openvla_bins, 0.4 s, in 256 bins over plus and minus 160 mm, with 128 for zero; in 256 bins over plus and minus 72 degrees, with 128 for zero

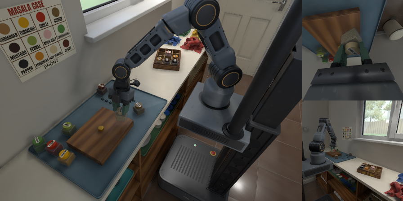R -133 38 765, -12 85 52, 91 31 -29, 35. Base. Camera 703, 2 -72 -69

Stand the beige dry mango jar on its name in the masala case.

168 71 187 128 129 130 71 128 128 128
